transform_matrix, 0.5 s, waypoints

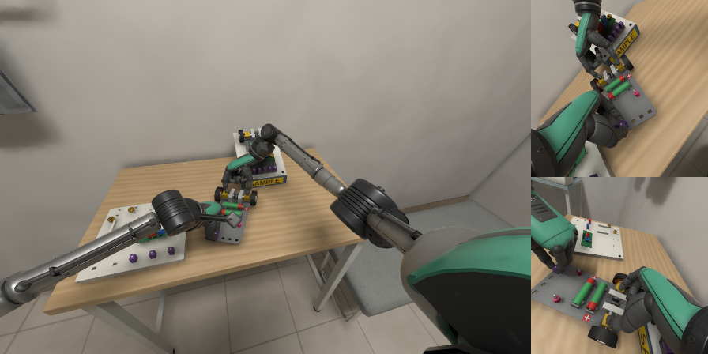R 581 -152 902, -29 18 -94, 52 85 0, 36, tips 15 11 124, 14 82 125, 6 43 75, -10 40 66, -21 39 59. L 454 -49 885, -4 1 -100, -86 50 4, 2, tips 15 -34 124, 16 -57 126, 6 -45 63, -10 -43 56, -22 -42 51. Base. Head -24 34. Camera 116 -36 1346, 70 -34 -63, -41 -91 3
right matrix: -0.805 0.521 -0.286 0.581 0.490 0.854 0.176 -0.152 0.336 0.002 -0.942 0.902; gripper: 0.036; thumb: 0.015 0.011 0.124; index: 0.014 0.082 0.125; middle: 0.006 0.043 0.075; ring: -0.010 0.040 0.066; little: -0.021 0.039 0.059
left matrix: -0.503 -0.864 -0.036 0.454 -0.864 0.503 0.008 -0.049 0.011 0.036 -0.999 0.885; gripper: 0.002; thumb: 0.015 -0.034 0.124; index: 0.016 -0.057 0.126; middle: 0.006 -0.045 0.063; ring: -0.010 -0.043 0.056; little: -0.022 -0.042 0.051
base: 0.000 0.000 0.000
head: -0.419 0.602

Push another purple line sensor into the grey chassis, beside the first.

right matrix: -0.806 0.520 -0.284 0.581 0.485 0.854 0.188 -0.152 0.341 0.014 -0.940 0.891; gripper: 0.032; thumb: 0.011 0.016 0.124; index: 0.015 0.083 0.125; ring: -0.010 0.041 0.066
left matrix: -0.502 -0.864 -0.042 0.455 -0.865 0.502 0.012 -0.049 0.011 0.042 -0.999 0.888; gripper: 0.000; thumb: 0.018 -0.058 0.115; index: 0.021 -0.031 0.114; ring: -0.010 -0.042 0.057; little: -0.021 -0.042 0.051
head: -0.417 0.601
